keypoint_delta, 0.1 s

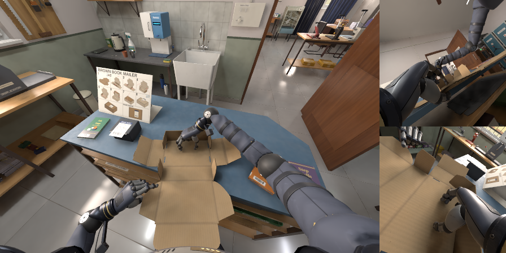R -9 571 395, -2 98 -20, -100 -2 -1, 61, tips 15 8 124, 24 85 125, 6 85 125, -10 40 66, -21 39 60. L -149 550 172, 78 47 42, -37 88 -29, 26, tips 15 -18 125, 15 -75 126, 6 -43 74, -10 -41 66, -22 -39 60. Base. Head 0 46. Camera 589, 0 72 70, 100 0 0

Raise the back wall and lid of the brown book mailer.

R499511501509497498500501498t500500500i501500500m499508502r500500500l500500500 L498473515504500487500510490t500499500i500500500m500500500r500500501l500500500 B500500500
